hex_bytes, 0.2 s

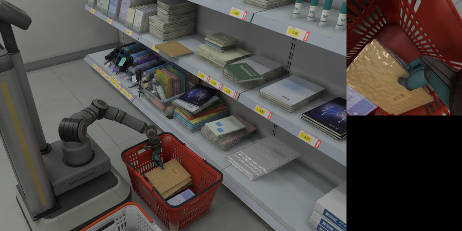R -63 1241 1307, 54 51 -67, -32 86 40, 4, tips 14 35 102, 17 51 104, 3 52 104. Base. Camera 1378, 0 56 83, 100 0 0

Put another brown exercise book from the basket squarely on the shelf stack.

8007D47EC800800800FFF8008117FD8008008007FC7E5800800800800
